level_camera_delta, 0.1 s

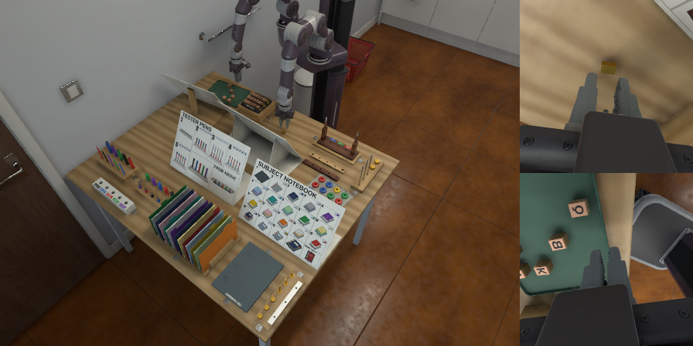R -169 1355 1850, 0 100 -1, 51 1 86, 9. L 89 1364 1453, 0 100 1, -97 0 26, 23. Base. Camera 1420, -2 77 64, 100 3 0

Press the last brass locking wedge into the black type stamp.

R500500500500500500501 L500500500 B500500500
